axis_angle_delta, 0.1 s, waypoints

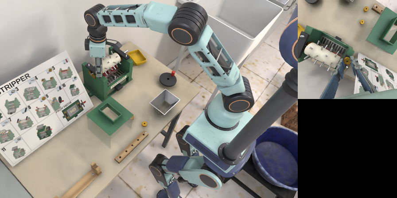R 563 198 944, 0 1 -100, -70 71 1, 23. Base. Camera -7 683 1749, 31 -52 -80, -75 -64 13

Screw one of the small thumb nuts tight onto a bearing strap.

position: 0.0 -0.1 -0.1; rotation: 1.00 0.07 0.03 0.1; gripper: 1.4
base: 0.0 0.0 0.0
